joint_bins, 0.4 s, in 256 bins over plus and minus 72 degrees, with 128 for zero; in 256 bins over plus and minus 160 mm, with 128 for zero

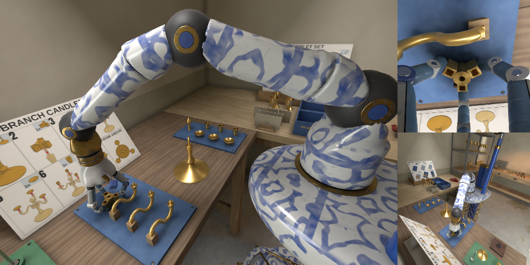R joints -33 64 6 64 -7 52 -21, 547 345 828, 1 -1 -100, 49 87 0, 51, tips 0 -36 147, 27 15 147, -30 17 147. Torso joints 573. Base. Camera 65 452 1274, 58 -64 -50, -76 -65 -5

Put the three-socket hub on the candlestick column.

128 127 128 129 128 129 128 60 128 140 122 113 119 119 143 120 119 128 128 128 128
